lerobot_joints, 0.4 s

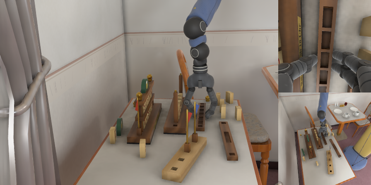R joints 81 61 -123 105 -52 -13 -31, 574 -463 24, -3 1 -100, -95 32 3, 31, tips 0 -27 178, 15 26 179, -15 26 179. Torso joints 862. Base. Camera 978 854 541, -10 -95 -29, -99 12 -5
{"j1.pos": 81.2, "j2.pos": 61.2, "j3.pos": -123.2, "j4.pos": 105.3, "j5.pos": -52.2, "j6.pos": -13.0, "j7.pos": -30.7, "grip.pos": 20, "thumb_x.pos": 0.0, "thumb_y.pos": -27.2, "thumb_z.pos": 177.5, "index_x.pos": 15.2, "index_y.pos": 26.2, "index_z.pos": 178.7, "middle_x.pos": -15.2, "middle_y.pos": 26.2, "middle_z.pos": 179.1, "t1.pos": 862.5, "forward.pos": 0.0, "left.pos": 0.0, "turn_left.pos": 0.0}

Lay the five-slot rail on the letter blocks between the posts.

{"j1.pos": 81.5, "j2.pos": 61.4, "j3.pos": -123.0, "j4.pos": 105.6, "j5.pos": -52.5, "j6.pos": -13.0, "j7.pos": -30.6, "grip.pos": 8, "thumb_x.pos": 0.0, "thumb_y.pos": 3.8, "thumb_z.pos": 162.9, "index_x.pos": 15.2, "index_y.pos": 3.6, "index_z.pos": 170.2, "middle_x.pos": -15.2, "middle_y.pos": 3.5, "middle_z.pos": 169.6, "t1.pos": 862.5, "forward.pos": 0.0, "left.pos": 0.0, "turn_left.pos": 0.0}
